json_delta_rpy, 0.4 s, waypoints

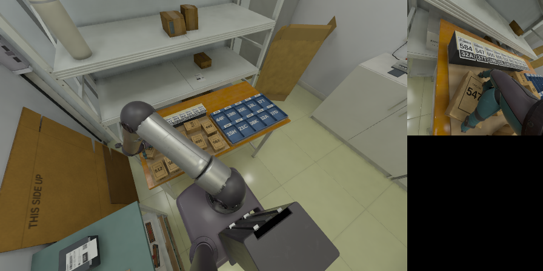R 565 238 805, -2 1 -100, 81 -58 -2, 83, tips 12 -19 120, 18 114 120, 6 44 65, -10 42 58, -22 41 52. Base. Camera 5 122 1620, 49 -27 -83, -47 -88 0

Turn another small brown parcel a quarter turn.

{"arm": {"position": {"x": -16.2, "y": 2.8, "z": 0.2}, "rotation": {"roll": 0.2, "pitch": -0.1, "yaw": 20.7}, "grip": 0.71, "thumb": {"thumb_x": 0.2, "thumb_y": 15.2, "thumb_z": 4.5}, "index": {"index_x": -1.0, "index_y": -14.0, "index_z": 5.3}, "middle": {"middle_x": 0.0, "middle_y": 0.0, "middle_z": 0.2}, "ring": {"ring_x": -0.4, "ring_y": -0.6, "ring_z": 0.4}, "little": {"little_x": 0.4, "little_y": -0.5, "little_z": 0.5}}, "base": {"forward": 0.2, "left": 0.0, "turn_left": 0.0}}
